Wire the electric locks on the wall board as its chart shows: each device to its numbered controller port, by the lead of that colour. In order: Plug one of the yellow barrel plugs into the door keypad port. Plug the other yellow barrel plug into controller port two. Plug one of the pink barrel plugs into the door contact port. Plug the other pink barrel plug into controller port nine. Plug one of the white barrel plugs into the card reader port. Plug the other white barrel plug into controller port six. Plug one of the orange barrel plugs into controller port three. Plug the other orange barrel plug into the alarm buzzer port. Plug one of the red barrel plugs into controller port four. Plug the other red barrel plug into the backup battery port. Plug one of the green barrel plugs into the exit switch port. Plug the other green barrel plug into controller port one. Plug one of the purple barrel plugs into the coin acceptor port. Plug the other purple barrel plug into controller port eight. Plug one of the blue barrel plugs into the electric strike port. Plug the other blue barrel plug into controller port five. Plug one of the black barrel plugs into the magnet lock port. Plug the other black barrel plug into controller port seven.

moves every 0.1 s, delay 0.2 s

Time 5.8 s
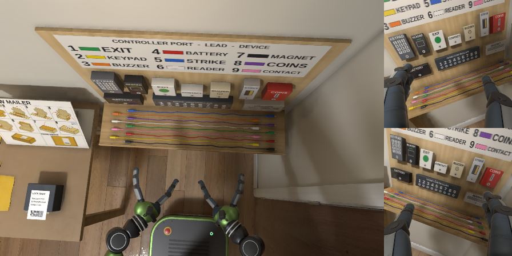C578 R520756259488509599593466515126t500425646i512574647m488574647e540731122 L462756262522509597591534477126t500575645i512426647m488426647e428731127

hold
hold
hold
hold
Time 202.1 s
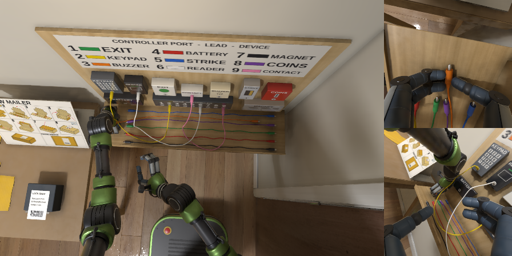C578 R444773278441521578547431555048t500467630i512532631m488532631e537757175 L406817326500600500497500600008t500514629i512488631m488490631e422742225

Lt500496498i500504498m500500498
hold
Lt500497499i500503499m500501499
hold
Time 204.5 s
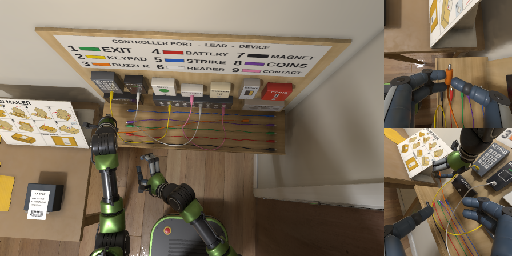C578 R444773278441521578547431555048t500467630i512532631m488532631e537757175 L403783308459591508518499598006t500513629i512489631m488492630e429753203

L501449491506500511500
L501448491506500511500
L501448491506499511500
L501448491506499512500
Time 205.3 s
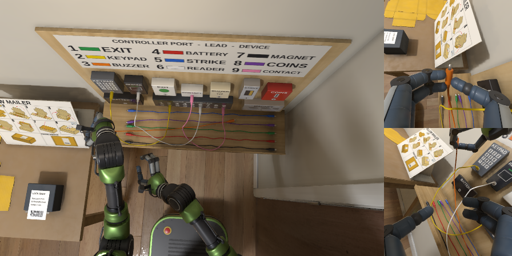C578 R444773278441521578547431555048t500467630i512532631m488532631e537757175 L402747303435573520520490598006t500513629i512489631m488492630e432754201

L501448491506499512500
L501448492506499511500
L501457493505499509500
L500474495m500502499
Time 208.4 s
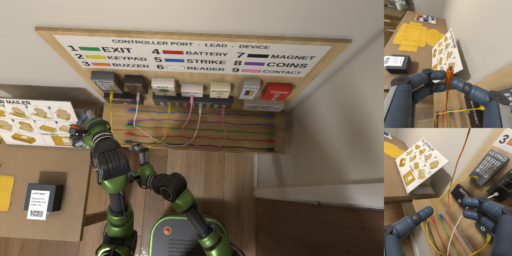C578 R433762286437519575553440560048t500467630i512532631m488532631e529755186 L402721299423557528522483596006t500513629i512489631m488492630e435752205

R470484527
R471493529
R472499530
R472502531 L501500499500500499500
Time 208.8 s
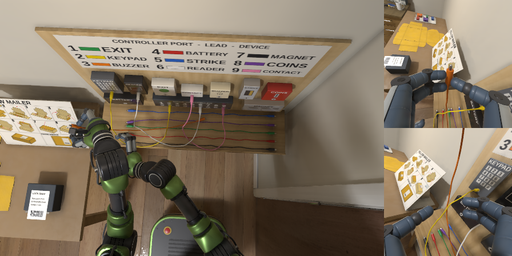C578 R422754294434518573556447563048t500467630i512532631m488532631e520751197 L402721299423557528522483596006t500513629i512489631m488492630e435752205

R473503531 L500504499498503494500
R476502529 L499508499497506488500
R490499519504501496500 L497511498496508483500
R505496509508501491500 L497512498495508481500
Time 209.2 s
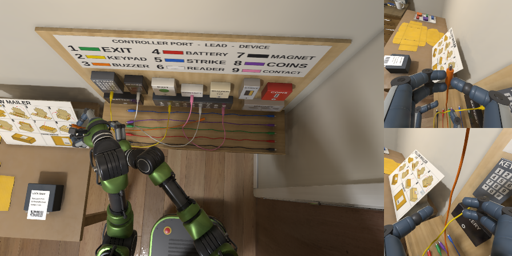C578 R412754305434517573557447564048t500467630i512532631m488532631e511744207 L402721299424558528522483596006t500513629i512489631m488492630e434752205

R518495501512502487500 L497512498495509480500
R523493498513502485500 L498512498495509480500
R524494498513502485500 L498513498495509480500
R524493498514502485500 L498513499495509480500
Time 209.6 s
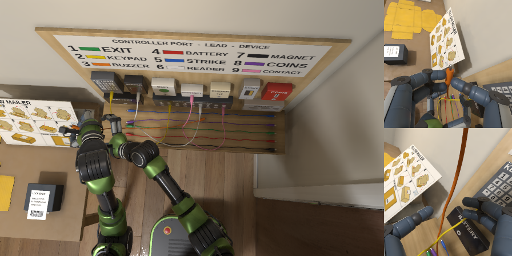C578 R411754310436517575553439559048t500467630i512532631m488532631e509741210 L401726299440574531528483595006t500513629i512489631m488492630e431752207

R523494498513502485500 L499516499495509480500
R523492498513503485500 L501518499494509481500
R521487498512504485500 L505522499493509482500
R519482498511505486500 L509525499491509484500
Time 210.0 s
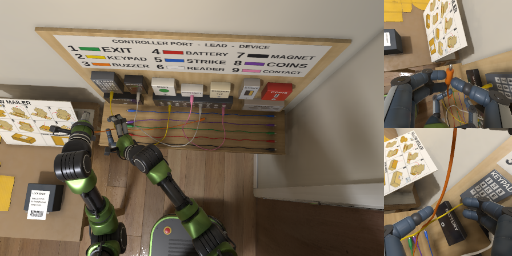C578 R419752310440515579541422547048t500467630i512532631m488532631e512744207 L401732299463587531533481592006t500513629i512489631m488492630e425751209

R517477499509505486500 L512528500491508485500
R517476499508506487500 L513528500491508486500
R516475499507507487500 L513529500491508486500
R516475499507507487500 L513528500491508486500
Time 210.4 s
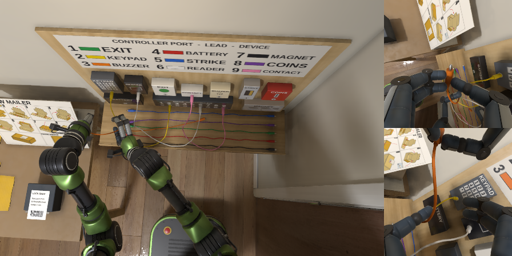C578 R426746310447515584527410533048t500467630i512532631m488532631e512746204 L404741299486596525540483590006t500513629i512489631m488492630e421750209

R515474499507507487500 L513529500491509486500
R514475498507506488500 L513529500491508486500
R510482498505505492500 L514529500491508486500
R506490499 L513527500491508487500
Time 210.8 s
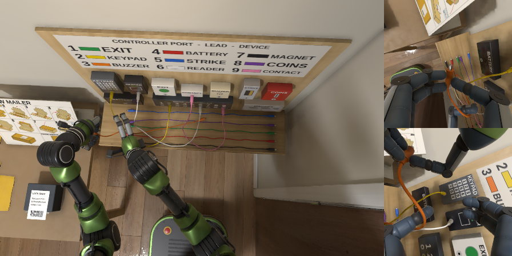C578 R431739310455515588517405525048t500467630i512532631m488532631e511745204 L408750300501599516545485588006t500513629i512489631m488492630e420750209

Rt500501500 L509519500494506491500
Li500502499m500501500
Lt500499499m500501500
Lt500497502i500504501m500502502
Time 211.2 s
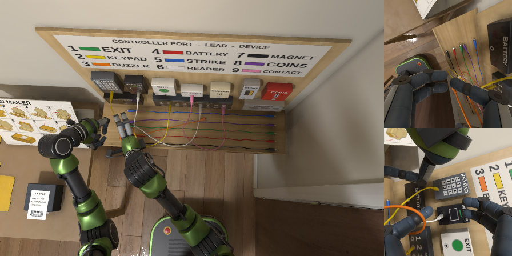C578 R433735310460514590511403520048t500467630i512532631m488532631e510745204 L413760300518598505551487585002t500511628i512491630m488493629e418749211

hold
Lt500497502i500504501m500502501
Lt500498500i500500501m500501500
Lt500498498i500502499m500502499
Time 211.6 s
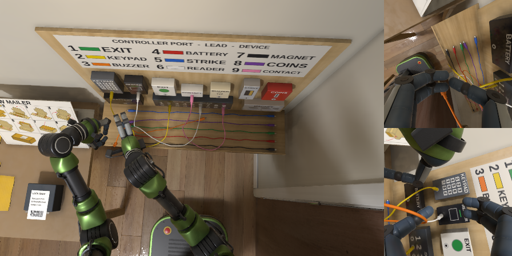C578 R433735310460514590511403520048t500467630i512532631m488532631e510745204 L413761300519598504551487585000t500509630i512494631m488495631e418749211

Lt500496497i500503498m500503498
Lt500497498
Li500502499m500502499
Lt500499500i500501500m500501500
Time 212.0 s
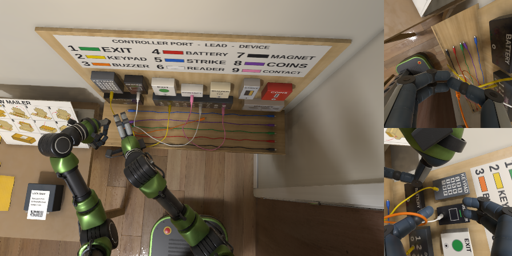C578 R433735310460514590511403520048t500467630i512532631m488532631e510745204 L413761300519598504551487585000t500506628i512496630m488497630e418749211

hold
hold
Lt500499500
hold
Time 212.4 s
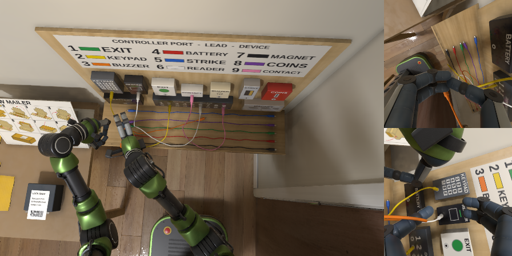C578 R433735310460514590511403520048t500467630i512532631m488532631e510745204 L413761300519598504551487585000t500506628i512496630m488497630e418749211

hold
hold
hold
hold
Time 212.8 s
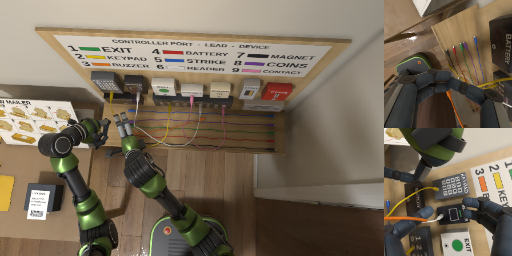C578 R433735310460514590511403520048t500467630i512532631m488532631e510745204 L413761300519598504551487585000t500506629i512496630m488497630e418749211

hold
hold
hold
hold
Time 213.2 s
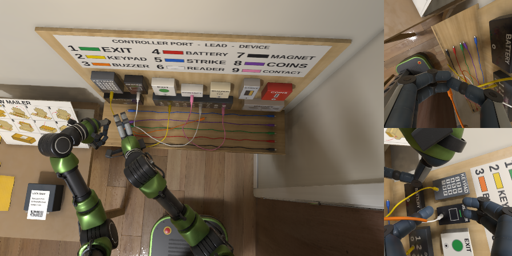C578 R433735310460514590511403520048t500467630i512532631m488532631e510745204 L413761300519598504551487585000t500506629i512496630m488497630e418749211

hold
hold
hold
hold
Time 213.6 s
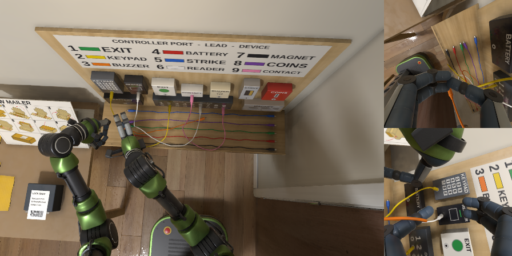C578 R433735310460514590511403520048t500467630i512532631m488532631e510745204 L413761300519598504551487585000t500506629i512496630m488497630e418749211

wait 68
Lt500500499i500500499m500500499
Lt500506500i500493500m500493500
Lt500514501i500485501m500485501
Lt500516501i500482501m500482501
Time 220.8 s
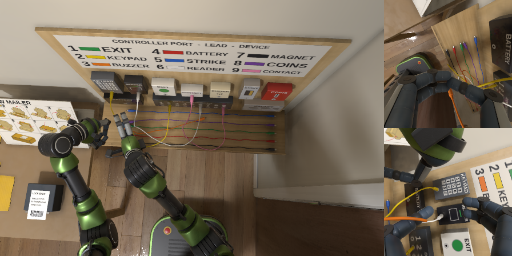C578 R433735310460514590511403520048t500467630i512532631m488532631e510745204 L413761300519598504551487585000t500507629i512496630m488497630e418749211

hold
Lt500506500
hold
hold
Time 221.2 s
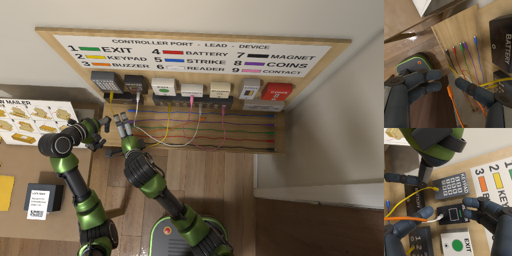C578 R433735310460514590511403520048t500467630i512532631m488532631e510745204 L413761300519598504551487585027t500523630i512479631m488479631e418749211

L501499497504502502500
L500501491512507507500
L500502485520512511500
L500503481526515515500
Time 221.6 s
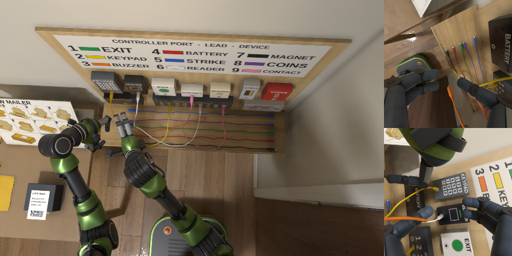C578 R433735310460514590511403520048t500467630i512532631m488532631e510745204 L413761300517598506553485584030t500524630i512477631m488478631e418749210

L499503480528515517500
L499503480528514519500
L499504480528513520500
L501505480528512521500
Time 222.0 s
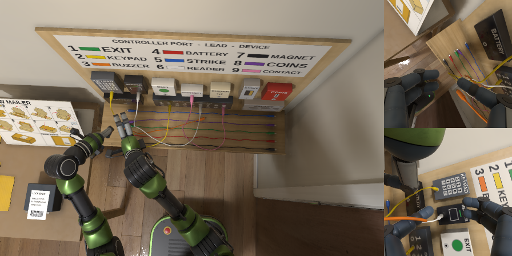C578 R433735310460514590511403520048t500467630i512532631m488532631e510745204 L412762295504594533569474568030t500524630i512477631m488478631e423755196

L505508480526514521500
L513512479523517522500
L521517479519521522500
L528521479517525521500
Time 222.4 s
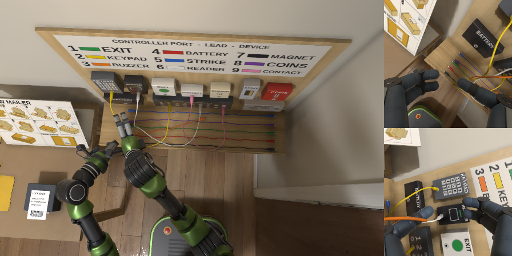C578 R433735310460514590511403520048t500467630i512532631m488532631e510745204 L413764288489577563586476544030t500524630i512477631m488478631e433758170

L532523479516527519500
L534525479516528517500
L530521481515524514500
L521514487511516509500
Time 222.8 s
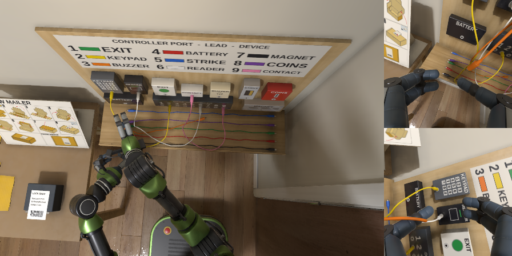C578 R433735310460514590511403520048t500467630i512532631m488532631e510745204 L423772282494561579599492513030t500524630i512477631m488477631e438756156

hold
hold
hold
hold
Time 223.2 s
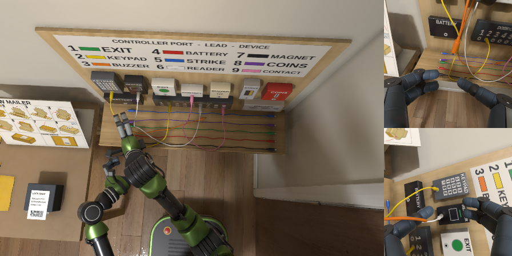C578 R433735310460514590511403520048t500467630i512532631m488532631e510745204 L428775279501553585600500499030t500524630i512477631m488477631e439754151

L502494505500500502500t500499500i500501500
L505489511501500504500
L507485516502501506500
L508485517502501506500
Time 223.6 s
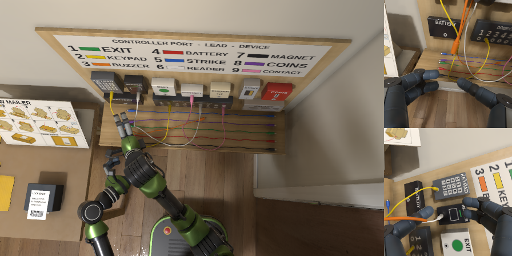C578 R433735310460514590511403520048t500467630i512532631m488532631e510745204 L428774281500552585600502499029t500524630i512478631m488477631e439755152

L507484517502500506500
L507485516502500505500
L505489511501500504500
hold
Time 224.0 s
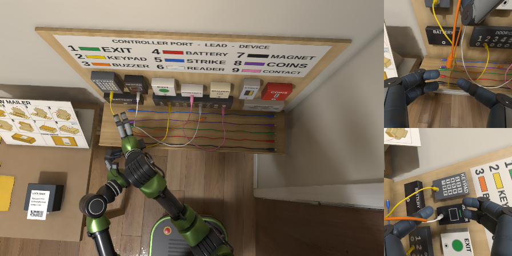C578 R433735310460514590511403520048t500467630i512532631m488532631e510745204 L430770286497551586600508499028t500523630i512478631m488477631e436756156

hold
hold
hold
L502499506498500505500t500499500i500501500m500501500
L502499512495500509500
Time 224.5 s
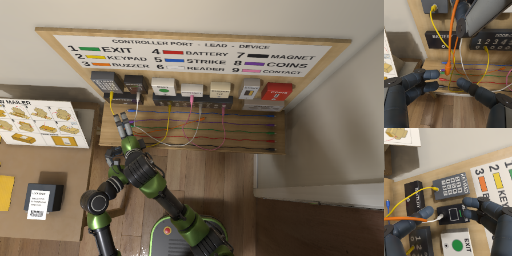C578 R433735310460514590511403520048t500467630i512532631m488532631e510745204 L431768288496550586599510498028t500523630i512478631m488477631e435756158

L502499515495500509500
L502499515
L502500514
L502499512
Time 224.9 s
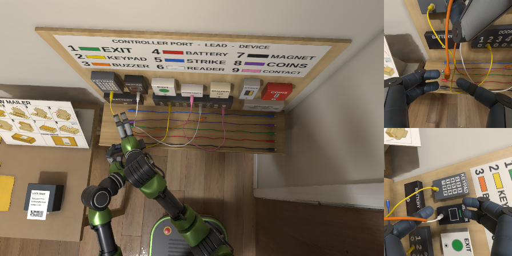C578 R433735310460514590511403520048t500467630i512532631m488532631e510745204 L431768292492554584598518498027t500522630i512479631m488478631e433757164

L501499508
hold
hold
Lt500496500i500504500m500505500
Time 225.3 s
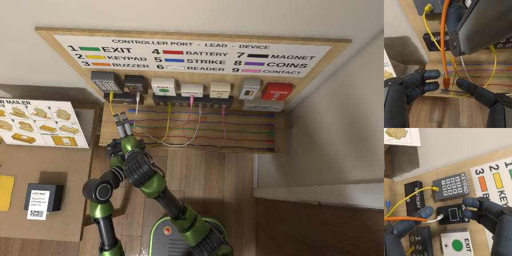C578 R433735310460514590511403520048t500467630i512532631m488532631e510745204 L431768296491554584598519498027t500522630i512479631m488478631e432757168

Lt500495500i500505500
Lt500495500i500505500m500506500
Lt500495500i500505500m500506500
Lt500495500i500505500m500506500
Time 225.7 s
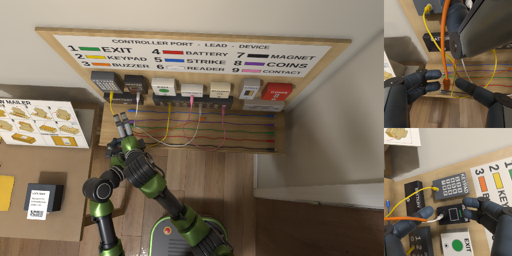C578 R433735310460514590511403520048t500467630i512532631m488532631e510745204 L431768297492554584598519498021t500519630i512482631m488482631e432757168

Lt500495500i500505500m500506500
Lt500495500i500505500m500506500
Lt500500499i500505500m500501499
Lt500501500i500505500
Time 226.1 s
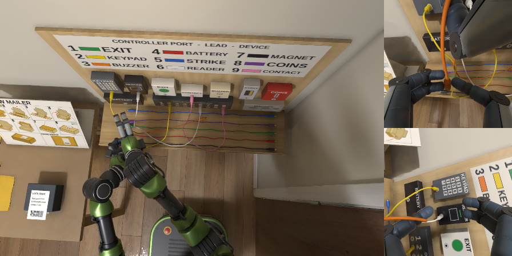C578 R433735310460514590511403520048t500467630i512532631m488532631e510745204 L431768297492554584598519498008t500513630i512488631m488488631e432757168

Li500506500
Lt500496498i500502498m500503498
Lt500490494i500504496m500508497
Lt500488492i500505495m500509496
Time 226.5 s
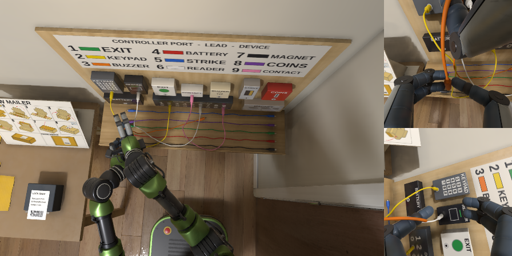C578 R433735310460514590511403520048t500467630i512532631m488532631e510745204 L431768297492554584598519498006t500514630i512493631m488489631e432757168

Lt500490494m500509496
Li500505498m500510495
Lt500494497m500511494
Rt500500499 Li500503499
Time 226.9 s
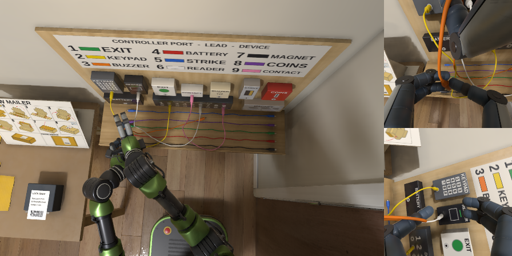C578 R433735310460514590511403520048t500467630i512532631m488532631e510745204 L431768297492554584598519498000t500509626i512495628m488489631e432757168

hold
hold
R510505496492504504500t500491512i500508511m500509511 Lt500494498m500512493
R519512494484507508500t500481518i500513515m500513515
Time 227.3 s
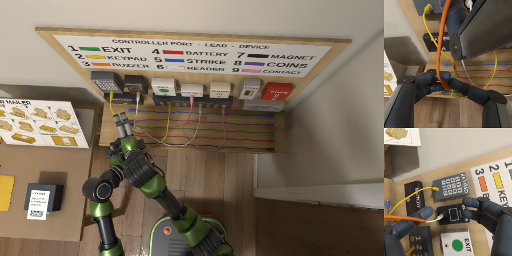C578 R433735310460514590511403520048t500467629i512532631m488532631e510745204 L431768297492554584598519498000t500509626i512496628m488489631e432757168

R526518493477510511500t500481516
R529520493475511512500t500492507i500508506m500507506
R529520492475511512500t500501500
R529521491475511512500m500502501 Lm500513492
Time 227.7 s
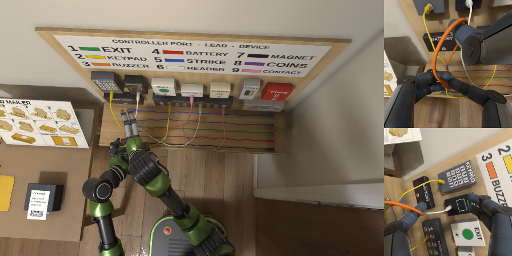C578 R439739309465527590521409536080t500448647i512545645m488545645e511745204 L431768296492554584598519498000t500509627i512496629m488489631e432757168

R529522487477512514500
R528524482480513516500
R526525475484515519500
R522525471488516521500 L501497499502501501500
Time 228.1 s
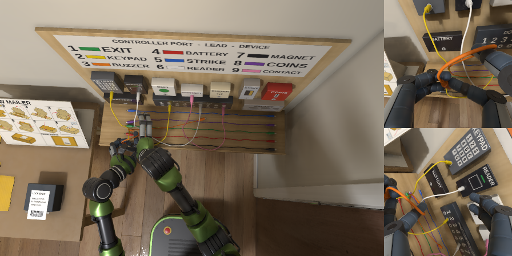C578 R449747306471547584540427555080t500451646i512548646m488548646e515746205 L431768297492554584598519498000t500509627i512496628m488489631e432757168

R520524469490517523500 L497489500509505506500
R519524468491517523500 L493480501517510511500
R518524468491517523500 L490473502523513516500t500493497m500514491
R518524469491517523500 L489471503526513517500t500492496i500503499m500515490
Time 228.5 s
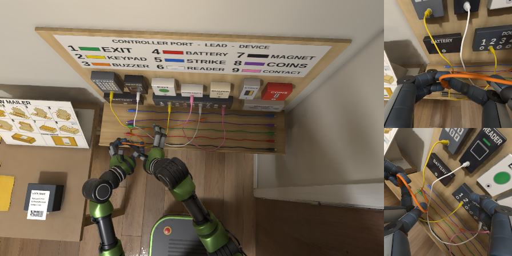C578 R456756297475553581566448554079t500452646i512548646m488548646e523752196 L430766297492549587597523496000t500509627i512497628m488489631e432757167

R518522471490517523500 L488471503527512518500
R517521473490515521500t500504500i500495500m500495499 L488471503527511519500t500492496i500504499m500516490
R512514480493511515500t500512490i500488490m500487489 L488470503527510520500
Rt500512489i500488488m500487487 L488470504527509521500
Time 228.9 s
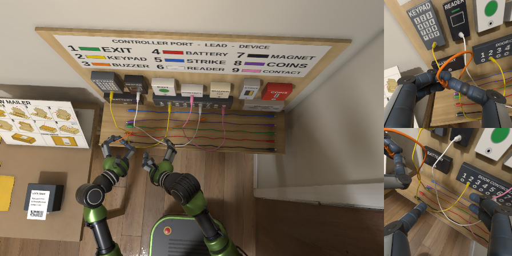C578 R462764287476556579586475544080t500451646i512548646m488548646e533756182 L427756298499521598590544491000t500508627i512497629m488489631e433757165

Rt500512486i500488486m500488487 L488470504527508522500
Rt500511491i500490492m500490493 L488470504527507522500
Rt500511495i500489496m500490497 L490467504527505522500i500502499m500516489
Rt500500499i500500499m500501499 L491464504527503522500
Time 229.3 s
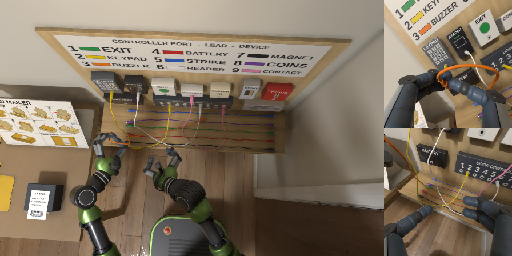C578 R464767283476557578591486538048t500466633i512532633m488531632e537757176 L423745300509491599575566499000t500508627i512498629m488489631e434757165

Rt500504498i500496499m500497499 L493459504528500522500
R500500498t500502499i500499499m500499499 L494456504528497522500
R492501497500500501500t500505498i500496499m500496499 L496452503527495522500
R483502495500500503500t500504499i500497499m500497499 L496449503527492522500
